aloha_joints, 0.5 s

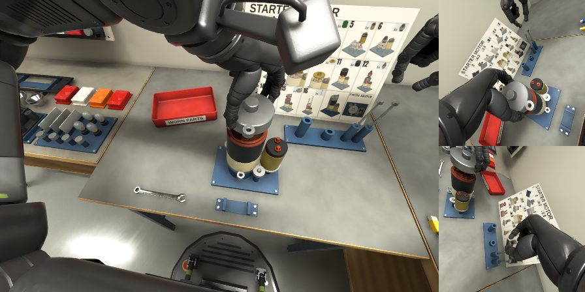R joints 112 66 -72 101 113 -83 -15, 462 -272 1063, 0 0 -100, 56 83 0, 7, tips 15 31 124, 16 62 126, 6 43 74, -10 41 66, -22 39 60. L joints 119 30 -72 125 89 -84 62, 358 2 1055, 1 0 -100, -79 61 0, 74, tips 15 -1 124, 24 -90 125, 6 -90 125, -10 -43 56, -22 -41 50. Torso joints 197. Base. Camera 138 12 1268, 53 12 -84, 17 -98 -3
[2.076, 0.528, -1.257, 2.185, 1.545, -1.464, 1.077, 0.77, 0.015, -0.001, 0.124, 0.024, -0.090, 0.125, 0.006, -0.090, 0.125, -0.010, -0.043, 0.056, -0.022, -0.041, 0.050, 1.954, 1.154, -1.262, 1.757, 1.964, -1.443, -0.264, 0.07, 0.015, 0.031, 0.124, 0.016, 0.062, 0.126, 0.006, 0.043, 0.074, -0.010, 0.041, 0.066, -0.022, 0.039, 0.060, 0.197, 0.000, 0.000, 0.000]

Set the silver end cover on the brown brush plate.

[2.022, 0.535, -1.301, 2.245, 1.463, -1.440, 1.116, 0.61, 0.016, -0.018, 0.125, 0.023, -0.081, 0.125, 0.006, -0.082, 0.124, -0.010, -0.043, 0.056, -0.022, -0.041, 0.050, 1.954, 1.154, -1.262, 1.757, 1.964, -1.443, -0.264, 0.08, 0.015, 0.031, 0.124, 0.015, 0.062, 0.126, 0.006, 0.043, 0.074, -0.010, 0.041, 0.065, -0.022, 0.039, 0.060, 0.197, 0.000, 0.000, 0.000]
